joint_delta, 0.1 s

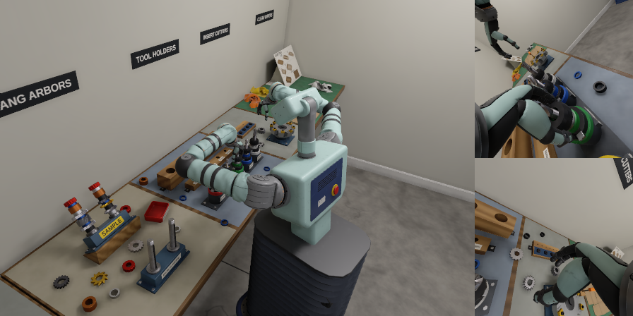R joints 72 85 -39 107 100 -105 93, 554 -363 235, 0 0 -100, 93 -36 0, 58, tips 13 4 104, 20 74 106, 5 74 105. L joints 92 37 -68 101 100 -67 27, 470 -75 132, 0 1 -100, -26 97 1, 53, tips 12 -6 104, 20 -72 105, 5 -72 106. Torso joints 184. Base. Camera -407 944 1002, 55 -64 -55, -73 -68 6

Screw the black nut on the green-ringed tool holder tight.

R500500500500500500500499t499500500i500500500m500500501 L542500449571339437915499t500500500i500500500m501500500 B500500500
